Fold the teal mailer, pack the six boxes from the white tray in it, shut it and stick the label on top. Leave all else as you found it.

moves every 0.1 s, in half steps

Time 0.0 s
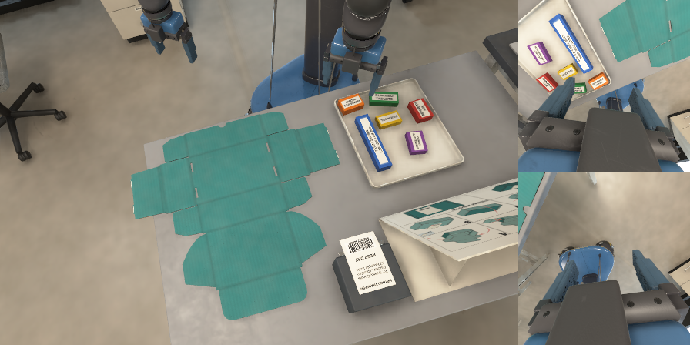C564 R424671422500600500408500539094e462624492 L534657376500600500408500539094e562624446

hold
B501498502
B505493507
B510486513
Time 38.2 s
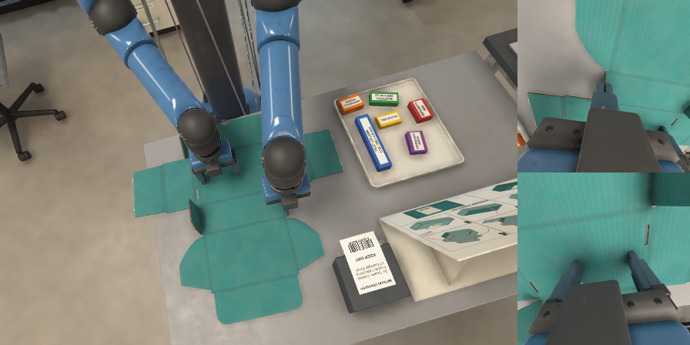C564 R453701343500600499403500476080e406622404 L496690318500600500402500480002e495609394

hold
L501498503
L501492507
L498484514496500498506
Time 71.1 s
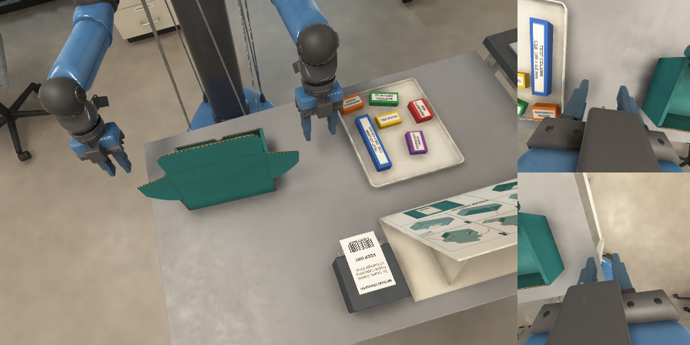C564 R395676337504599484402501479028e388627427 L520679358505597475403499476050e494627450

R467502496 L596514506523498504500
L599514505522498505500
L599512505520498505500
R500500500 L595512508521498503500
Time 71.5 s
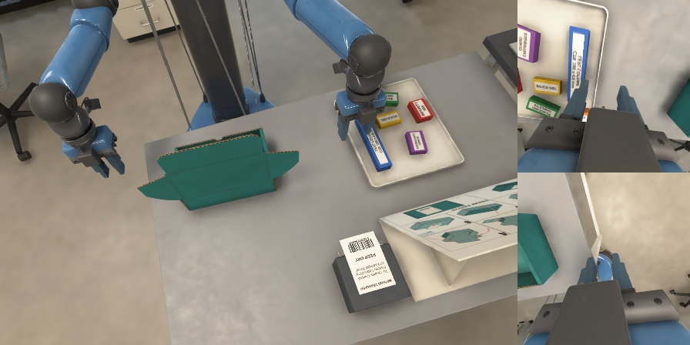C564 R393676337504599486402501479028e388627424 L541682359502600491403499475050e500626437

L584510507519500502500
L568506504514500502500
L540502503508498501500
hold
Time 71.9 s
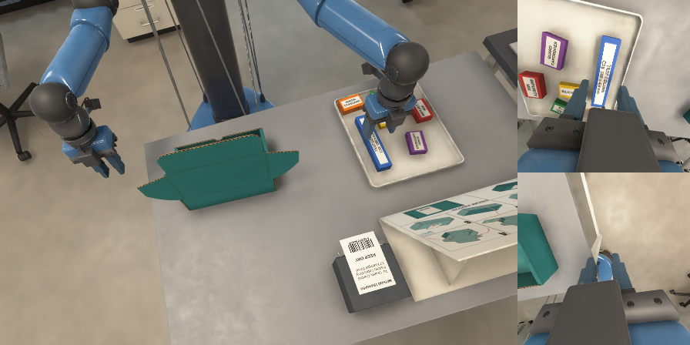C564 R393676337503599486402500479028e388627424 L553683360500600500403500474050e509623427

hold
hold
hold
hold
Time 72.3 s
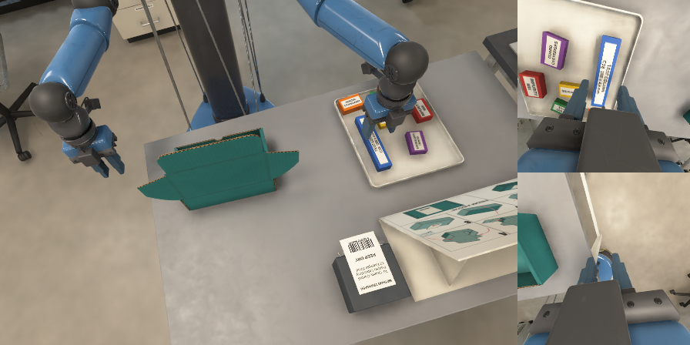C564 R393676337503599486402500479028e388627424 L553683360500600500403500474050e509623427

R501498503
hold
hold
hold
L499532502500502500500
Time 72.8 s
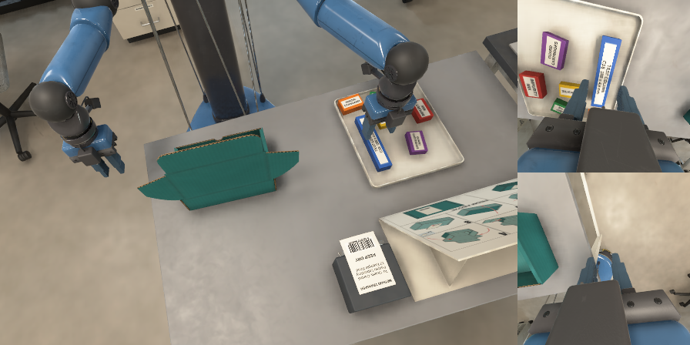C564 R393676337503599486402500479028e388627425 L553683360500600500403500474050e508623427

L498564504
L500572504
L501562503
L500538500
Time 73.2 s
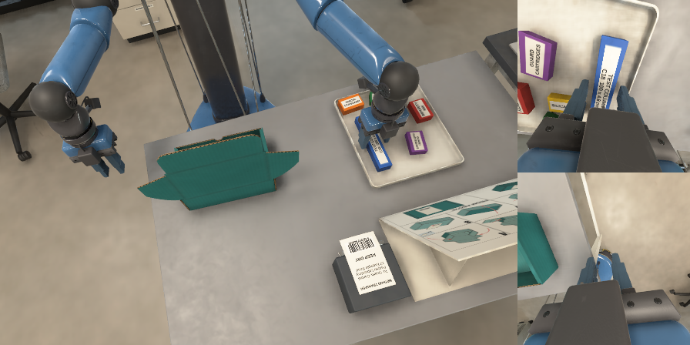C564 R393676337503599486402500479028e388627425 L553698361500600500403500475050e509623426

L500514500
R499500502 L500502500
hold
L500500500500500500477
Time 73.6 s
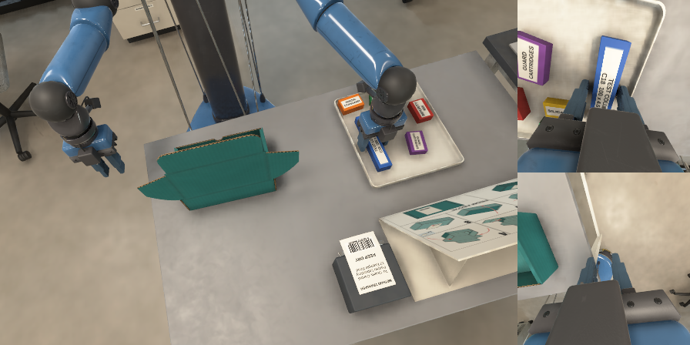C564 R393676337503599486402500479028e388627425 L553700361500600500403500475050e509622426

L500500500
hold
hold
hold
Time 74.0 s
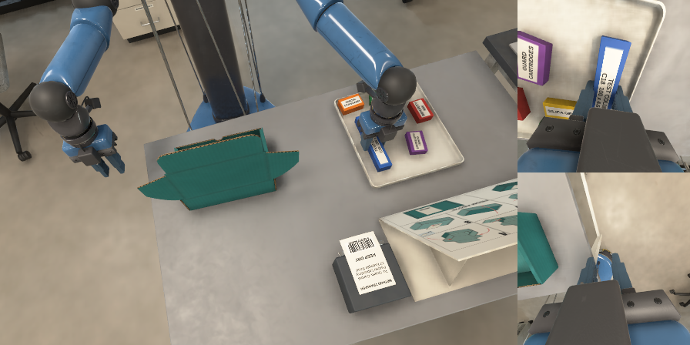C564 R393676337503599486402500479028e388627425 L553700361500600500403500475033e509622426

hold
L497494501500500500493
L491466500
L479440502500502500504
L459440504500512500500
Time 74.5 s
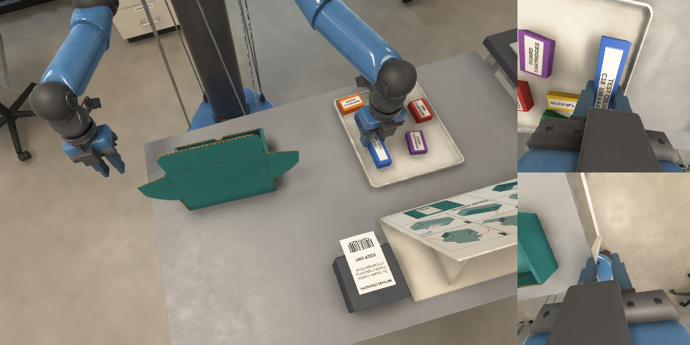C564 R393676337503599486402500479028e388627425 L551693361500600500403500475033e507623428

L441454504502520501500
L432468505502528501500
L435478504500534500500
L437482504500538500500
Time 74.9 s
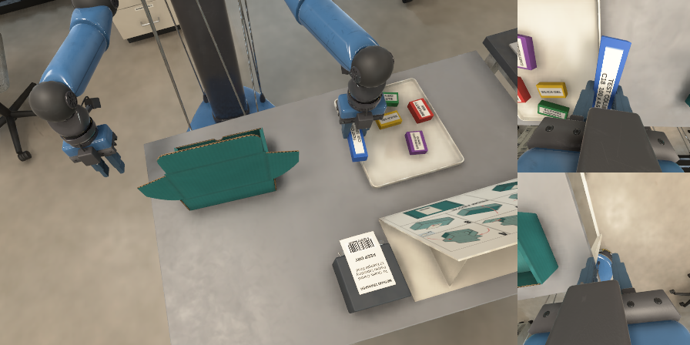C564 R393676337503599486402500479028e388627425 L537685362501600500400501496033e501625433

L437482504500538500500
L437482504501536503500
L435482504501536503500
L435482504500536500500
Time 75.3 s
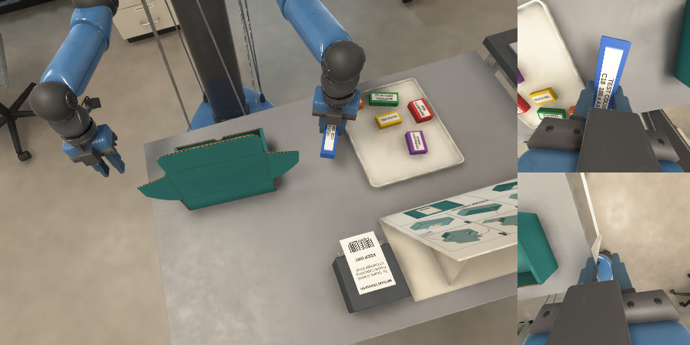C564 R393676337503599486402500479028e388627425 L523681362500600500403500524033e498626438

L437482504500536500500
L437482504499536502500
L437482503499536502500
L436484500500536500500
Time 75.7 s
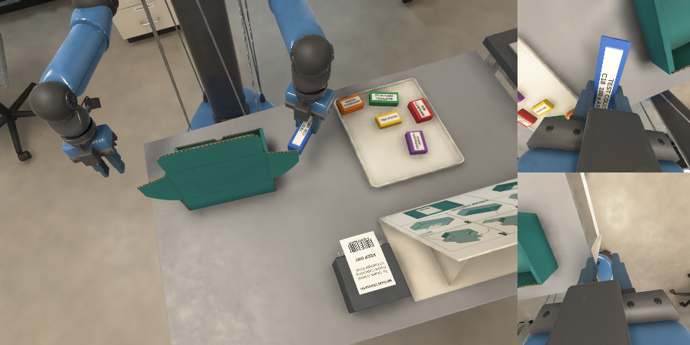C564 R393676337503599486402500479028e388627425 L509677363500600500413501550033e495627442

L434488497502536501500
L436492491502536501500
L436494487499536502500
L435498484499536502500
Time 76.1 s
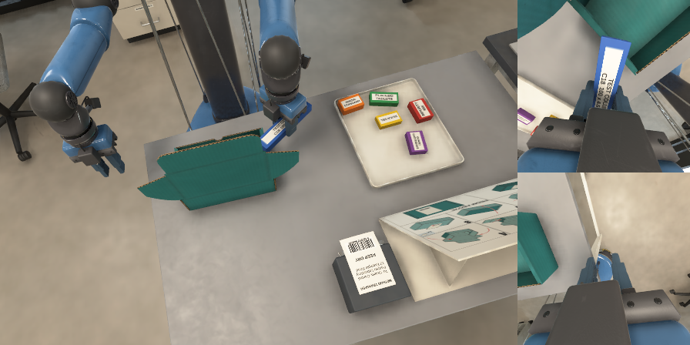C564 R393676337503599486402500479028e388627425 L494675361501600500430500572033e494626441

L436498482500536500500
L438498483500536500500
L437500485499536502500
L435500484499536502500
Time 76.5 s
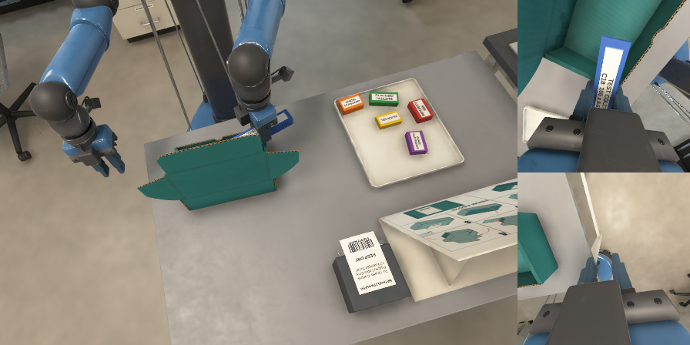C564 R393676337503599486402500479028e388627425 L480675357501600500453500588033e492626436

L436498482500536500500
L435500479500534500500
L433504479500530500500
L431508473499518502500
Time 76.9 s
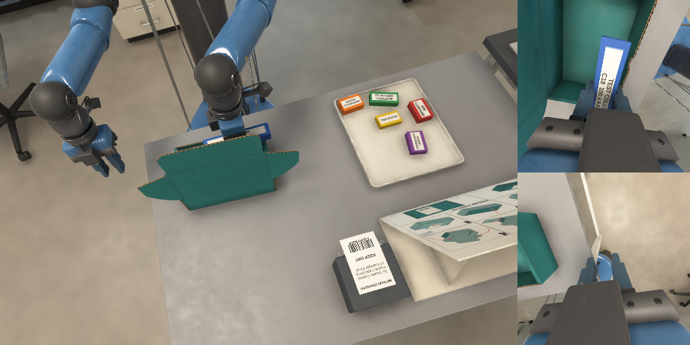C564 R393676337503599486402500479028e388627425 L466676353501600500477500597033e488624429

L435512469
L459508479
hold
hold
